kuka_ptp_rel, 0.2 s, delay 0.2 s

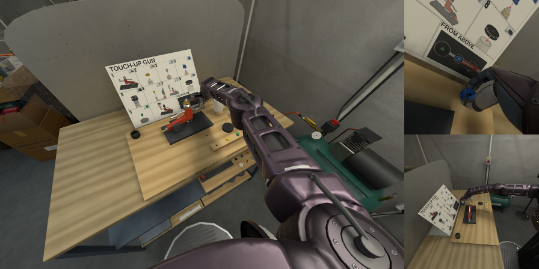R joints 82 19 -103 29 86 -41 23, 721 -218 886, 0 0 -100, 100 -9 0, 19, tips 13 24 105, 20 55 105, 5 56 105, -8 33 52, -17 33 47. Torso joints 665. Base. Camera 125 -26 1381, 61 -20 -77, -31 -95 0

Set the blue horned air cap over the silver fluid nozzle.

PTP_REL {A1 0.77, A2 0.75, A3 -0.39, A4 1.82, A5 -0.64, A6 -0.47, A7 1.36}
GRIP(4.5)
SET_ring({ring_x 0.1, ring_y -0.1, ring_z -2.1})
SET_little({little_x -0.2, little_y 0.0, little_z -1.6})
